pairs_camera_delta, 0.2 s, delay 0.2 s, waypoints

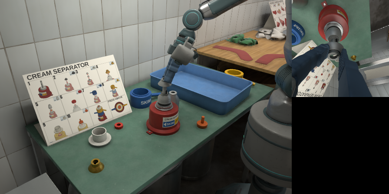R 91 -72 975, -36 90 25, 6 29 -95, 28. Base. Camera 637, 0 -88 -47

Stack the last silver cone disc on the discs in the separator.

position x=+0 y=+6 z=+3 grip=-10 | base forward=+0 left=-1 turn_left=+0.0
